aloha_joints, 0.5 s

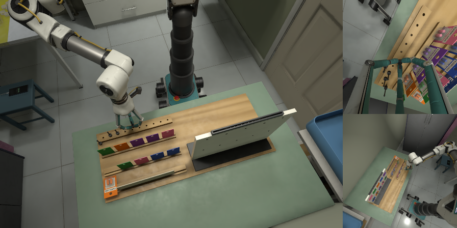R joints 60 65 -86 122 63 -74 51, 475 -298 74, 8 1 -100, 99 15 8, 10, tips 0 -11 199, 11 6 199, -9 6 199. Torso joints 456. Base. Camera 851 -149 889, -44 3 -90, 13 99 -4
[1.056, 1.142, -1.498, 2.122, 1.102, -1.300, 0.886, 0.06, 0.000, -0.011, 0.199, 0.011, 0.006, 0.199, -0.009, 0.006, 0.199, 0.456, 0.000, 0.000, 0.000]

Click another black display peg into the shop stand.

[0.984, 1.044, -1.546, 2.355, 0.623, -1.310, 1.272, 0.00, 0.000, -0.002, 0.195, -0.002, -0.002, 0.194, 0.003, -0.001, 0.194, 0.456, 0.000, 0.000, 0.000]
